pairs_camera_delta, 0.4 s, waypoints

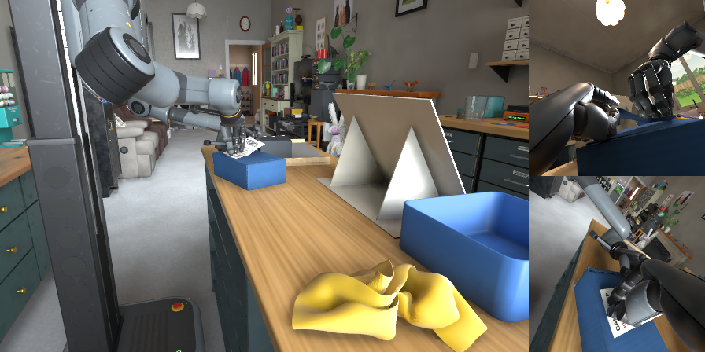R -101 -82 1019, 2 90 44, 9 -44 89, 0, tips 17 37 124, 24 53 125, 6 53 125, -13 53 121. L -54 -91 1094, 33 62 -71, -46 76 45, 19, tips 25 -68 108, 29 -102 125, 6 -104 125, -13 -40 66. Base. Camera 1096, -1 -96 -27

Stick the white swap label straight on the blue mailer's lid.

R: position x=+3 y=+6 z=+0 thumb thumb_x=+5 thumb_y=+36 thumb_z=-19 index index_x=-2 index_y=-21 index_z=-11 middle middle_x=+0 middle_y=-12 middle_z=-6 ring ring_x=+0 ring_y=-1 ring_z=+0 | L: position x=+0 y=+2 z=-2 rotation rx=-0.3 ry=-0.1 rz=-0.1 grip=+2 thumb thumb_x=+0 thumb_y=+2 thumb_z=+1 index index_x=+0 index_y=-2 index_z=-1 middle middle_x=+0 middle_y=-1 middle_z=+1 ring ring_x=+0 ring_y=+0 ring_z=+0 | base forward=+0 left=+0 turn_left=+0.0
